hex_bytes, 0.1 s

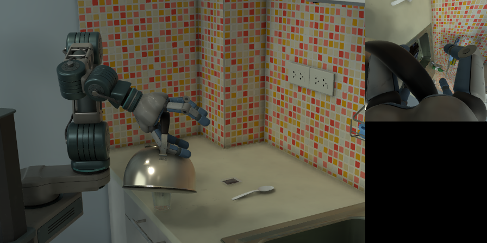R 15 423 1331, 86 51 -2, 38 -66 -65, 113, tips 0 -65 158, 68 0 158, 0 67 158, -62 0 158. Camera 1589, -1 28 96, 100 3 0

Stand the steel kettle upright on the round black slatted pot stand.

7E384C7EB83982B877277800800800800800800800800800800800800
